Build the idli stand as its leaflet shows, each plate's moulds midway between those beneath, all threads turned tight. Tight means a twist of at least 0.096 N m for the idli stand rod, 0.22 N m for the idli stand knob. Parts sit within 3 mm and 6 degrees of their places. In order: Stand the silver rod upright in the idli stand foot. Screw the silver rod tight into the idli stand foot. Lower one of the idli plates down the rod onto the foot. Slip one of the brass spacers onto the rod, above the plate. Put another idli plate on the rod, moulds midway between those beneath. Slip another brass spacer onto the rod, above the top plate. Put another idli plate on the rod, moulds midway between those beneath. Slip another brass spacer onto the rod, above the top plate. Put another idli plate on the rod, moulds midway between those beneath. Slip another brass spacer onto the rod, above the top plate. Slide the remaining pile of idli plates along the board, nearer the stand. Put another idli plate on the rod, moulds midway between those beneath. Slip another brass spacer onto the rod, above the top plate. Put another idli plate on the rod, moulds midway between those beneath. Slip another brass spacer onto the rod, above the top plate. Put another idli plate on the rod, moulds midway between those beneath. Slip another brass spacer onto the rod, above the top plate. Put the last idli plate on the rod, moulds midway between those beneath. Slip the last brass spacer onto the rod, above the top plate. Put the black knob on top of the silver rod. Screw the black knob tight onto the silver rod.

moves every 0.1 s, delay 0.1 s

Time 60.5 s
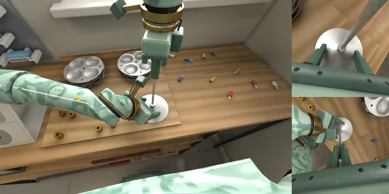C557 R506561306500600500529500596007e578512310 L506605306550576541564500423071e407549289

R499500500500556501500
R499500500500556500500
R499500500500556500500
R500500500500543501500
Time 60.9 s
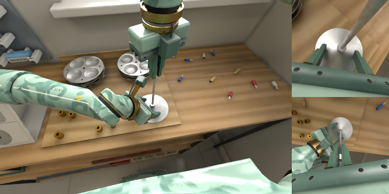C557 R506561306500600500591500541007e578515311 L506605306550576541564500423071e407549289

R500500500500520501500
hold
hold
R500500499499523500500
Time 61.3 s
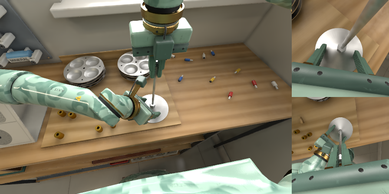C557 R506561306500600500599500514008e578517312 L506605306550576541564499423071e407549289

R500500499499543500500
R500500500500531501500
hold
R500500500500502500500
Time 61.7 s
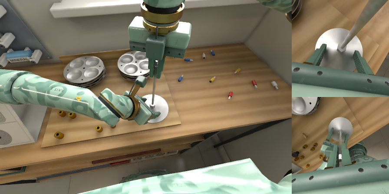C557 R506561306500600500596500473008e577519313 L506605306550576541564500423071e407549289

hold
R500500500500500500522 L500501499500501501494
L501496500
L501491501500500501464
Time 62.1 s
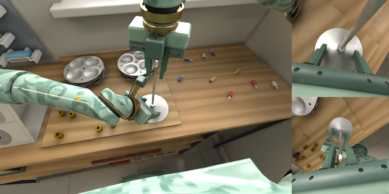C557 R506562306500600500596500473030e577519313 L506605305550576541563499423065e407549289

L504492503500501500500
L507497504
L505499503500501500500
L502499501
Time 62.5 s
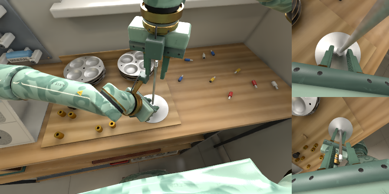C557 R506561306500600500596500473030e577519313 L508603307550577540563499422034e409547290

hold
L500500500500500500466
L500500500
hold
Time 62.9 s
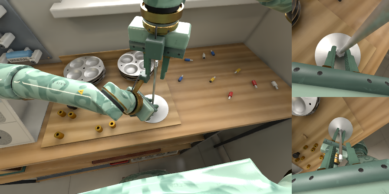C557 R506561306500600500596500473030e577519313 L508603307551577540562499422019e409547290

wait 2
L500502499
L500503499500501500500
L500504499500507501500e497495500
L500504498500514501500e494490499
L500504498499517501500
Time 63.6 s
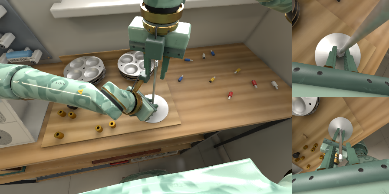C557 R506561306500600500596500473030e577519313 L508603307553576538559500419019e408546290

L500504498499518501500
L500504498500518501500
L500504498500516501500
L499503499500510501500
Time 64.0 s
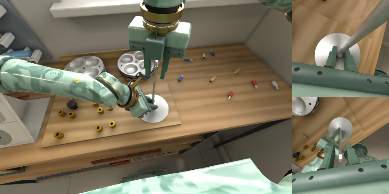C557 R506561306500600500596500473030e577519313 L508603307561576523536500407019e406540289

hold
L500503500500502501500
hold
hold
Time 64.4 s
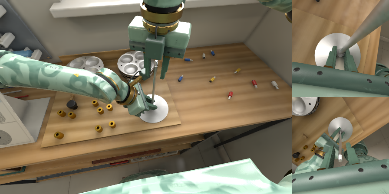C557 R506561306500600500596500473030e577519313 L508603307563576518528500404019e406537289

R500500500 L500502499
L500500499500501501517
hold
hold
hold
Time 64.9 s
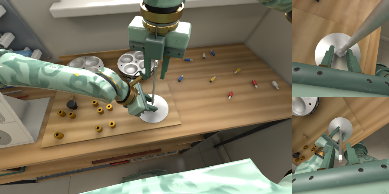C557 R506561306500600500596500473030e577519312 L508603306562576517527500404036e406537289

R500499499 L499498499500500500508
R500494499500498500500 L496495499499499502500
R500487499500496500504 L493491498499499504517
R500477500500493500500 L488483495498499506500
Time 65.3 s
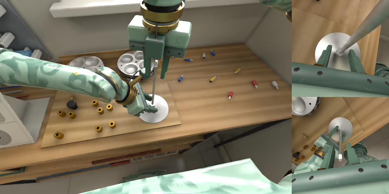C557 R506560306500600500597500474030e577518312 L507602306561577517527499404044e406535289

R502470500500491500500 L484476494497498508514
R508472501500489500500 L483469494496497510500
R515478504500487500496 L484462494495496512508
R524488508500485500500 L486458493495497513500
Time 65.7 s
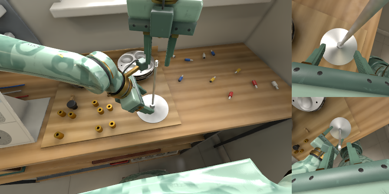C557 R507549307500600500599500487034e578511310 L501592304552584516530499405075e405521287

R529496510500485500485 L489456494495497514507
R530500510500484500500 L490454494495496514500
R527500509500484500489 L490453493494496513508
R522500507500485500500 L490453492494497513500
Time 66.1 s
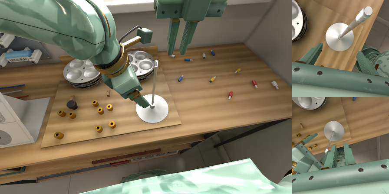C557 R519546311500600500599500511019e589509305 L495573302533594512536499407090e409501281

R518500506500486500495 L490453493495497514506
R513500504501490500500 L491457494495497513500
R508500502501494499500 L493462494495497511500
R504500501500497499500 L494472495497498508500e511487492
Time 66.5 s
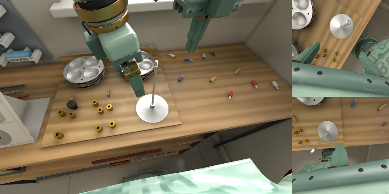C557 R527546314499600500595501530000e597509301 L491553299514599505541499409104e415486273

L496482497498499505500e506495498
L498491499499499503500e502500501
R500500500 L499496499500499502503e501503503
Le500502502
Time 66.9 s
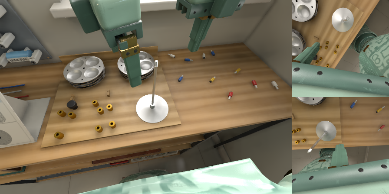C557 R528547314500600500594500533000e598509301 L489544298505600502543500410104e418483271

R500499500 L500499500500500500500
hold
hold
R500500499500499500500
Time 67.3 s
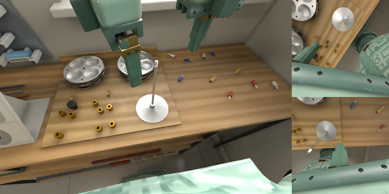C557 R528547314500600500594500533000e598509301 L489544298505600502543500410107e418483272

hold
hold
R500499500
hold
L499500500
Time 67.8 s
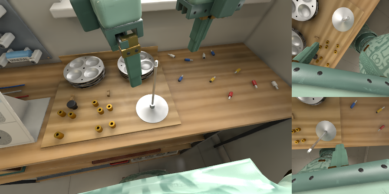C557 R528547314500600500594500534000e598509301 L489544298505600502543500410107e418483272

R499499504 L498503504500501500500
R498500510 L496507510500502500500
R496502519500501500500 L493513518500503500500
R494505526500502500500 L490518525500504500500
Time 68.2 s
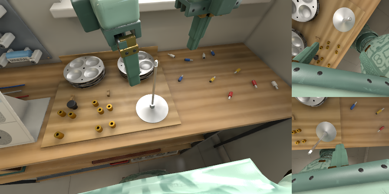C557 R528547317500600500594500534000e597509301 L488546300505600502542500409107e418485273

R492510531500504500500 L488523532500505500500
R490517533500506500500 L486526537500506500500
R488524533501509500500 L485528539500507500500
R488529531501511500500 L485527539500507500500
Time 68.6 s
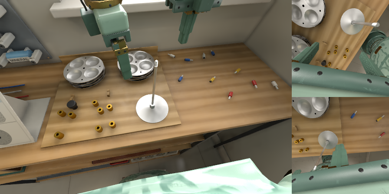C557 R524551330500600499596500528000e591510305 L483555314505600501535499406107e416495281

R487532530501512501500 L485527539501506500500
R487532529501512501500 L486527538501506500500
R487533529501512500500 L486527539501506500500
R487533529501512500500 L486527539501506500500e509525512
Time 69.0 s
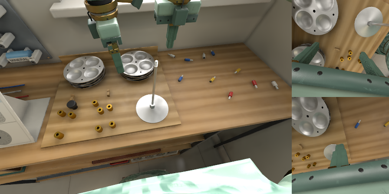C557 R519565343500600499599500511000e583518310 L477568331505600500525499403107e416508288

R489533526501510500500 L486527539501507500500
R492530522501507500500 L486526538501507500500
R494526517501505501500 L487523534501505500500
R496522512501503501500 L490519528502504500503
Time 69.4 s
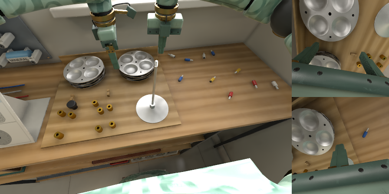C557 R514579355501600499600499497000e575526314 L470580348505600499515498401107e421521293

R498515507 L493514520502504500500
R499509504 L496508513
R499504501 L498503507501501500500
hold
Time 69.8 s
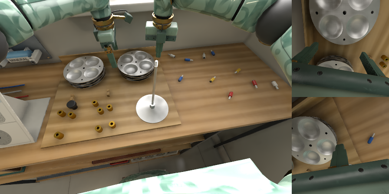C557 R513587359500600500600500494000e572531315 L467587358505600500510499401110e427528295

hold
hold
hold
hold
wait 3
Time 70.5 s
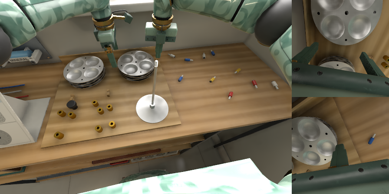C557 R513587359500600500600500494000e572531315 L466587359505600500510500400110e428529295

hold
R502511500500502500500 L502509501500498500500
R503523500500504500500 L504520502500496500500
R502525500 L504524502
R500521500 L502520501
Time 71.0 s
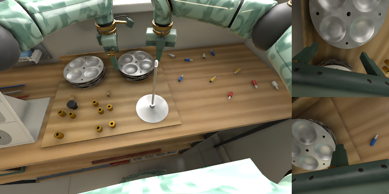C557 R514594359500600500600500491000e572534315 L467593359505600500513499401110e429531296

R498513500 L503513499
R496506499 L503506499
R495502500 L505502499
R494500500 L506500499
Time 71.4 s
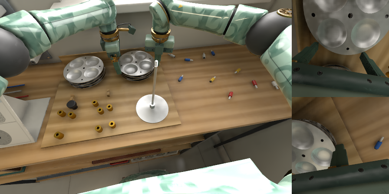C557 R513599359500600500600500491000e571538316 L469598359505600500513500401110e430535296

R495499500 L505499499
R495498499 L506498499
R495494499 L506494498
R496489498 L506489497
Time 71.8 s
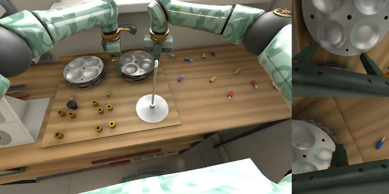C557 R512599359501600500599499490000e570538316 L469598359504600500513500401110e432535296

R497480494500498501500 L508481493500499498500e495485498
R499472491500497501500 L509473488500498498500
R500465486500496501500 L511465482500497498500
R502460482500495501500 L513460477500497498500
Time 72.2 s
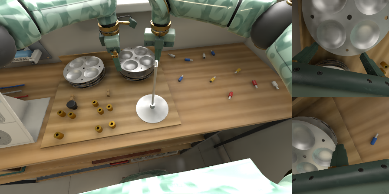C557 R513590357501600500600499492000e571533315 L470589356504600501516500401110e429529296

R503458479499494502500e515481495 L514458473500496498500
R503458478499494502500 L514458471500495498500
R503457478499494501500 L514457471500495498500
R503457478499494501500 L514457472499495498500
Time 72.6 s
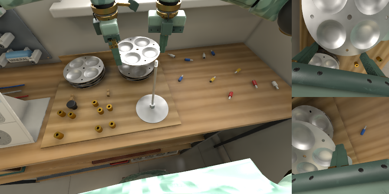C557 R516572350501600501600499500000e578524313 L473572345503600502523501403110e422516292

R503457478499494502500 L515457472499495498500e500467487
R503458477499494502500 L515457471500495498500
R503462475499493501500 L515462469500495497500
R504466473499492501500 L516467467499494497500
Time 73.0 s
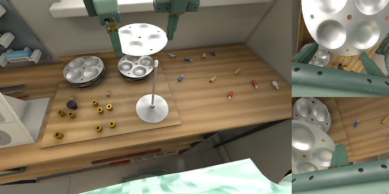C557 R519555341501600501600499507000e582514309 L477554333503600502531501405110e420502286

R505476471499492501500 L518476463499493498500
R506486468499491502500 L520485459500492498500
R507493465499490502500 L521492456500491498500
R506497463499490501500 L521497455500491497500
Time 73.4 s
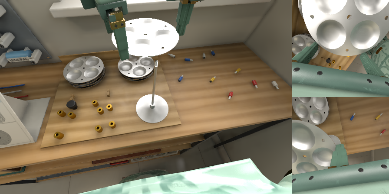C557 R523546329501600501598499519000e588508305 L483546317503600502541501409110e419491279

R506499465498491501500 L520499458500492497500e502482485
R504500469498492501500 L518499463500493498500e504484487
R502499475499493501500 L515498472500494498500e503493495
R500499482498495502500 L512498482e500502502
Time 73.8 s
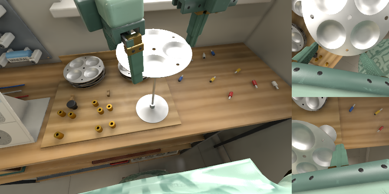C557 R527546317501600502595498530000e595508302 L489546299502600502552501415110e420484273

R498499489498497502500 L508499492500499497500e499504503
Le500502502
hold
L505498500501500498500
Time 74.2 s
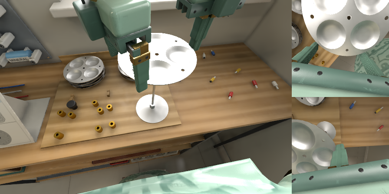C557 R528546314501600501594499533000e597508301 L490546296503600502554500416110e420484272

L505498501
hold
R496500497 L505499501
R496505497 L506504501
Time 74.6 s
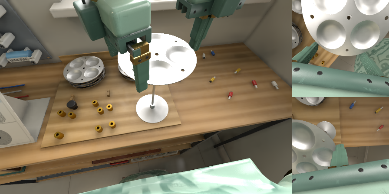C557 R528546314501600501594499533000e597508301 L490546296502600502554500416110e420484273

R496509497 L506508501
R496510497 L506509501
R496508497 L506507501
L505503501
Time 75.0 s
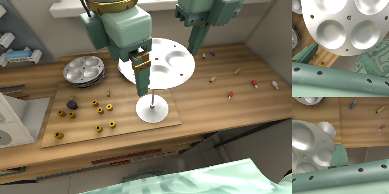C557 R529550314501600501594499533000e598510301 L490550296502600502554500416110e420485274

hold
L505499501
hold
R496500496
R496503496 L505502501
R495507496 L505506501
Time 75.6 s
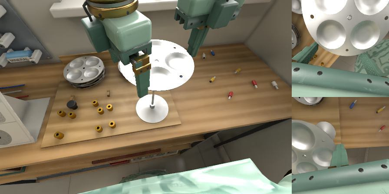C557 R529551314501600501594499533000e598511301 L490550296502600502554500416110e420485274

R495508497 L505508501
R496507497 L505506501
L505503501
hold
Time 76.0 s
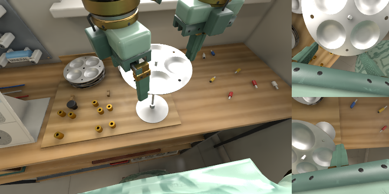C557 R529554314501600501594499533000e598513302 L490554296502600502554500416110e420487275

hold
hold
R496508496499501501500 L505507502501502498500
R496519494499503501500 L504518503501503498500
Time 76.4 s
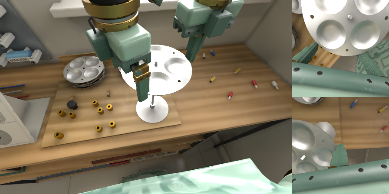C557 R529555314501600501595499533000e598513302 L490555296502600502554500416110e420487276

R497532493499504502500 L503532504501506498500
R497543492499506502500 L503542505501508497500
R497548492500507502500 L503547506501508498500
R497549492500508502500 L503548505501509498500
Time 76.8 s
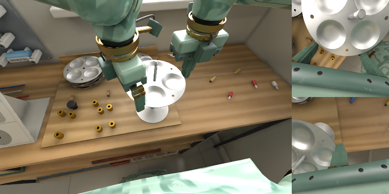C557 R529571312501600500597499524000e600521303 L489571297503600501546500411110e419495282

R497549491500508502500 L503548505501509498500
R496548492500507502500 L503547505501508498500
R496544493500506502500 L504543504501508498500
R496535494500504502500 L504535503501506497500
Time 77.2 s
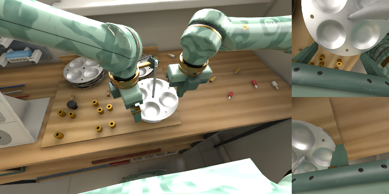C557 R530593309501600500599499512000e601535304 L488592299503600501535500406110e419510289

R495523496500502502500 L505523502501504497500
R496511498 L504511501501502498500
R499503499 L501503500
R502500499 L498499499
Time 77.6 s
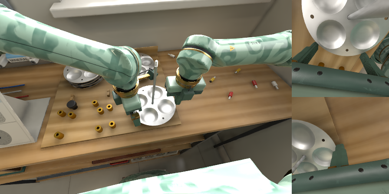C557 R530602308501600500600499508000e602541304 L488601300504600501531500405110e420518292

R502500499500500501500 L498499499
hold
hold
R502495500 L496497498
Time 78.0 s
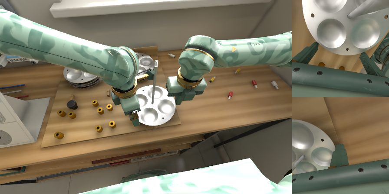C557 R530602308500600500600500509000e603542303 L487601300505600501531500405110e418519292

R503489500 L492494497500500500497
R502480500500499500500 L486491496501500499500
R501472501500498500500 L481490497501499497488
R500466503500496500500 L476491500502498494500
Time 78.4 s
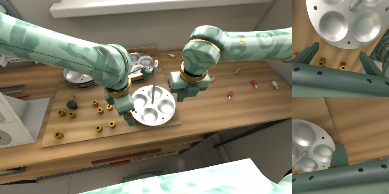C557 R531595308500600500600500510000e604539303 L483598299506600502531500405096e414517290

R499462504500495500500 L474494503504497491484
R497460504500494499500 L472496506505496489500
R497460503499494499500 L472498508506495487484
R497460503499494500500 L472499510506495486500
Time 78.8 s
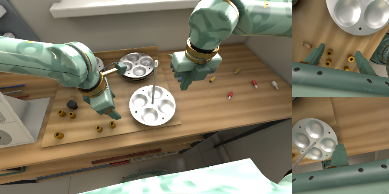C557 R531579310500600500598500518000e603530303 L471596301521597509536501407066e395520281

R498459504500494500500 L472499510506495485484
R498459505500494500500 L471498510507495485500
R497460504500494500500 L471498510507495486487
R497462504500495499500 L474498509506495487500
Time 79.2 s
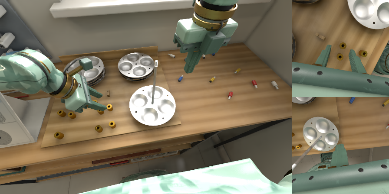C557 R530561312499600500596501527000e601520302 L458595306541589521544501410035e376530262

R498465504500495499500 L478498509505496488495
R499473502500496500500 L483499507504497491500
R500483501500498500500 L489499504503498495500
R500492501 L495499502501498497500
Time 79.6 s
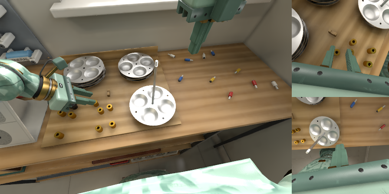C557 R529547314500600500594500533000e598511301 L449595310553580529549500413029e367536247

R500497500 L499499500500499499500
hold
hold
L503509502
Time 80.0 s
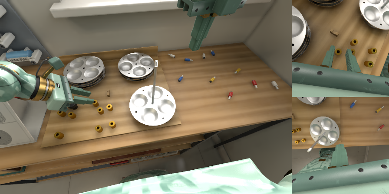C557 R529546314500600500594500533000e598509301 L449595310554579530549500413029e367537245

L505519505
L504522504
L502519501
L500514499
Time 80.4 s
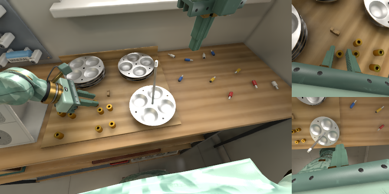C557 R529546314500600500594500533000e598509301 L450602311554579530549500413029e368540248

L500508499
hold
hold
hold
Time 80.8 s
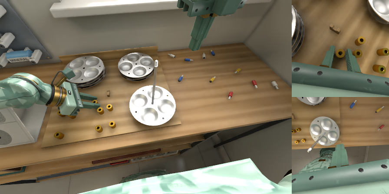C557 R529546314500600500594500533000e598509301 L450606311554579530549500413029e368542249

L500499500500500500483
hold
hold
hold
L500496499
